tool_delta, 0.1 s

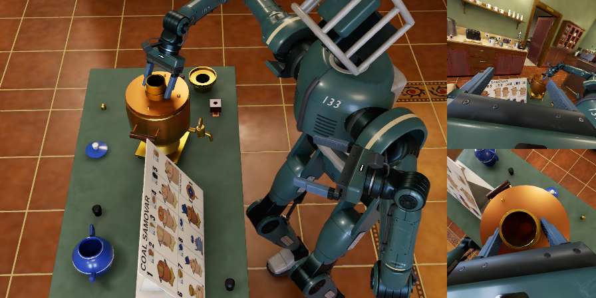R -202 1190 1250, -31 86 -39, -80 -1 61, 77. L 179 905 735, -90 7 43, 43 -3 90, 110. Base. Camera 1462, 0 76 65, 100 0 0

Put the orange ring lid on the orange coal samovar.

R500500500500500500509 L500500500 B500500500
